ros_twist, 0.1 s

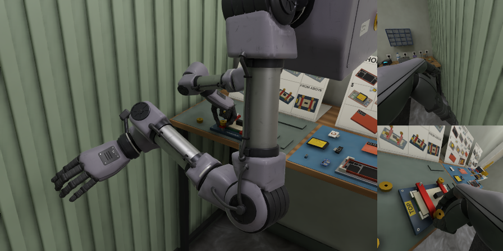R 454 -336 913, 1 -1 -100, -85 -53 -1, 20, tips 13 30 124, 22 65 125, 5 64 125, -12 43 55, -28 40 51. L 414 365 1063, 60 18 -78, -6 -96 -26, 96, tips 15 12 123, 26 -105 124, 5 -106 125, -16 -106 122, -40 -102 103. Base. Camera -291 846 1630, 54 -70 -47, -79 -61 -1

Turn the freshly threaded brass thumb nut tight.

right_twist: {linear: {x: -0.004, y: 0.001, z: 0.000}, angular: {x: 0.01, y: 0.04, z: -0.56}}
right_gripper: {position: 0.021}
right_thumb: {thumb_x: 0.000, thumb_y: 0.000, thumb_z: 0.000}
right_index: {index_x: 0.000, index_y: 0.012, index_z: 0.000}
right_middle: {middle_x: 0.000, middle_y: 0.011, middle_z: 0.001}
right_ring: {ring_x: 0.000, ring_y: 0.000, ring_z: 0.000}
right_little: {little_x: 0.000, little_y: 0.000, little_z: 0.000}
left_twist: {linear: {x: 0.000, y: 0.000, z: 0.000}, angular: {x: 0.00, y: 0.00, z: 0.00}}
left_gripper: {position: 0.096}
left_thumb: {thumb_x: 0.000, thumb_y: 0.000, thumb_z: 0.000}
left_index: {index_x: 0.000, index_y: 0.000, index_z: 0.000}
left_middle: {middle_x: 0.000, middle_y: 0.000, middle_z: 0.000}
left_ring: {ring_x: 0.000, ring_y: 0.000, ring_z: 0.000}
left_little: {little_x: 0.000, little_y: 0.000, little_z: 0.000}
cmd_vel: {linear: {x: 0.000, y: 0.000}, angular: {z: 0.00}}
